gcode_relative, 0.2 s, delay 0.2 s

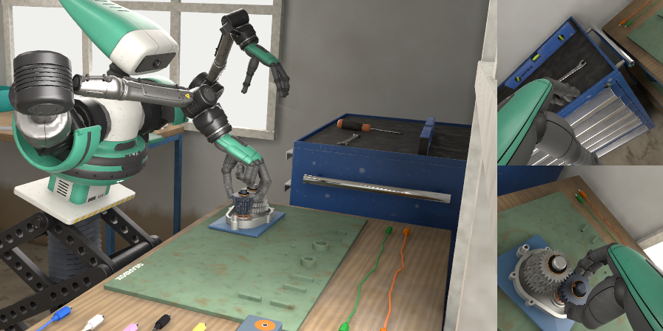R 510 -90 83, 0 -2 -100, 97 26 -1, 40, tips 15 19 124, 24 75 125, 6 75 125, -10 43 56, -22 42 51. L 380 330 265, 0 0 -100, -100 0 0, 96, tips 15 12 123, 21 -106 124, 4 -106 125, -13 -107 122, -28 -104 102. Base. Camera 962 -1169 422, -37 90 -23, 92 39 5

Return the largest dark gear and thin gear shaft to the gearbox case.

T1 G91 G1 X0.0 Y0.0 Z0.0 A0.0 B0.0 C0.0 S25.5
